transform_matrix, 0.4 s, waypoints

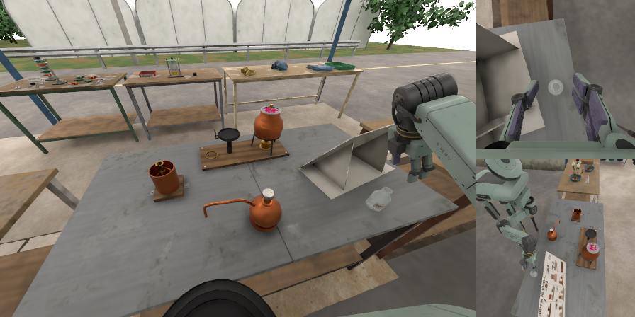R 443 -598 1000, -9 -49 -87, -99 17 0, 60. Base. Head -15 40. Camera 238 -22 1325, 74 -20 -64, -26 -97 0
matrix: -0.142 -0.986 -0.086 0.443 -0.856 0.166 -0.490 -0.598 0.498 0.004 -0.867 1.000; gripper: 0.060
base: 0.000 0.000 0.000
head: -0.262 0.698

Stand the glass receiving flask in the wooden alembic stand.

matrix: -0.148 -0.985 -0.092 0.441 -0.854 0.174 -0.490 -0.601 0.498 0.006 -0.867 0.897
